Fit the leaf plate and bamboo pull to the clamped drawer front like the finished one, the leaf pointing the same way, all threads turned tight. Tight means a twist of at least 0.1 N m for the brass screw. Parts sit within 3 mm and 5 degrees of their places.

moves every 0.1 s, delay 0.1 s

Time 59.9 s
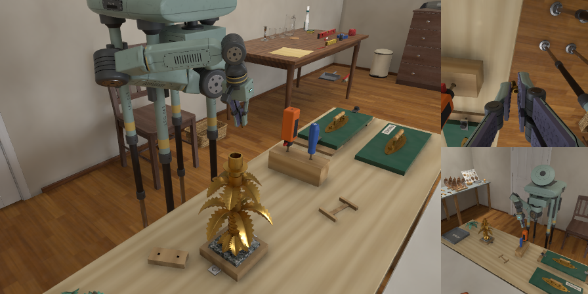C529 R522605492513597521415500552008e427555475

R548497531501495498500e557481462
R548498530501495498500e563493460
R548498529501495499500e570499461
R549497529501495499500e573496470
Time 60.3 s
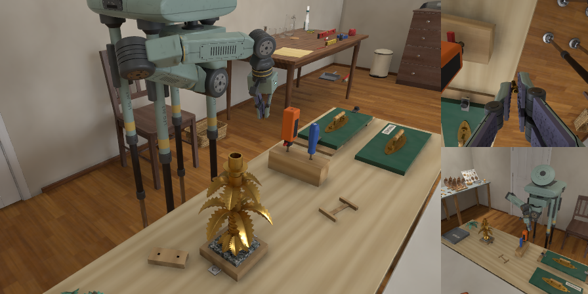C529 R545604507511597523410499544008e455549458

R549497529501496499500e573499478
R549497530501495499500e573496487
R549497530500495498500e573500492
R548497529500495498500e570503498
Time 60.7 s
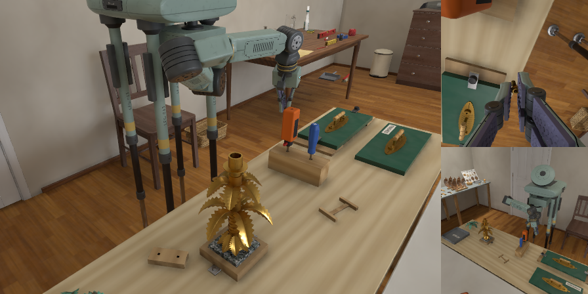C529 R563603518509597524408499539008e486547452

R549498531501495499500e568500505
R549499530500496499500e566504510
R549500530500496499500e565512512
R549504530501495499500e561511517
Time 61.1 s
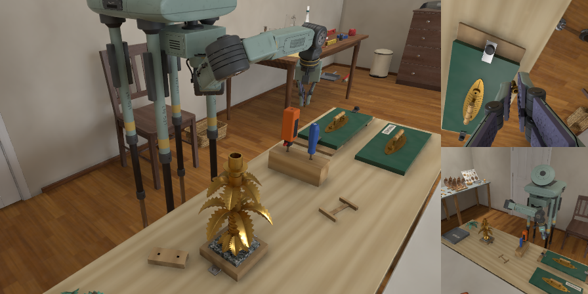C529 R583603530508597524405500532007e516550455

R548508529501495499500e554505522
R546513528500496498500e548506523
R545520527500496498500
R540531524500496499500
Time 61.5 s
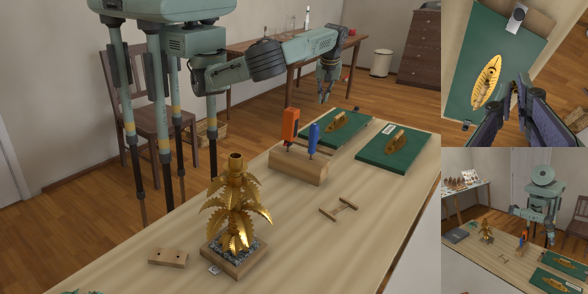C529 R603607542506597525403500525007e537553465

R533539520500497499500
R522544513500498499500
R512544507
R505534503
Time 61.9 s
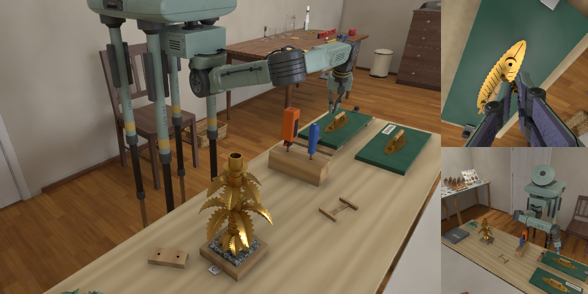C529 R615624549505597525402499521007e549561470

R502520501e502504500
R501510500e500500500
R500506500e499500499
hold
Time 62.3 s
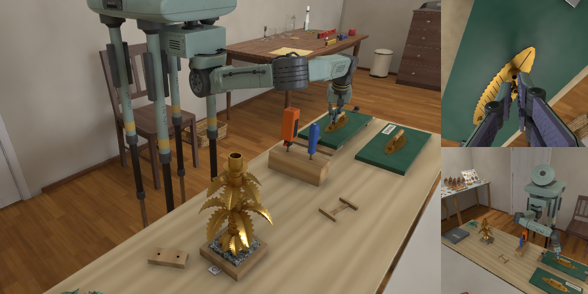C529 R616632550505597525402500521007e549562471

R500501499
hold
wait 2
R500501500
R499502500
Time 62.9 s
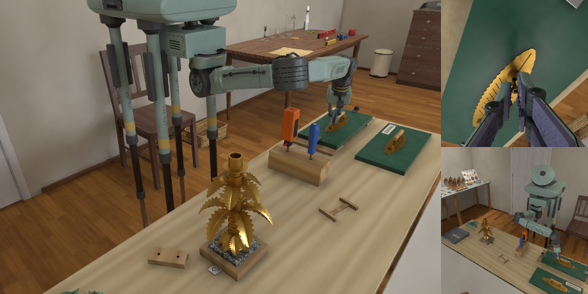C529 R616633550506597525402500521007e549563470

R499503500
R499504500
R500504500
R501504500
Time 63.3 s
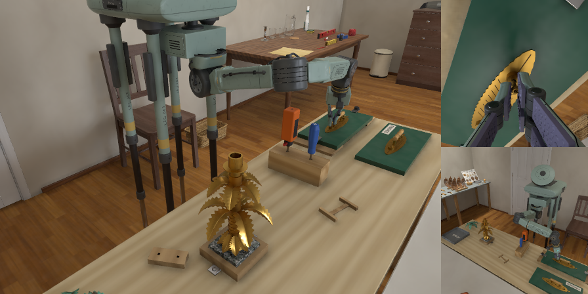C529 R615634550506597525402500521007e549563470

R502504500
R502504500
R501504500
R500500500
